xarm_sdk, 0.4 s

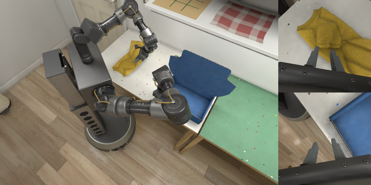R 401 -271 136, 0 0 -100, 98 17 0, 37. L 405 161 83, -49 27 -83, 54 84 -5, 31. Base. Camera 84 -675 1060, 19 47 -86, 92 -39 -1
right.set_servo_cartesian([400.7, -270.6, 136.2, -179.9, -0.2, 100.0])
right.set_gripper_position(288)
left.set_servo_cartesian([404.7, 161.3, 83.5, -176.2, -33.9, 145.0])
left.set_gripper_position(241)
base.move(0.0, 0.0, 0.0)

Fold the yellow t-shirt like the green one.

right.set_servo_cartesian([400.7, -270.2, 136.4, -179.9, -0.1, 100.0])
left.set_servo_cartesian([416.6, 188.6, 97.2, -171.9, -24.0, 137.6])
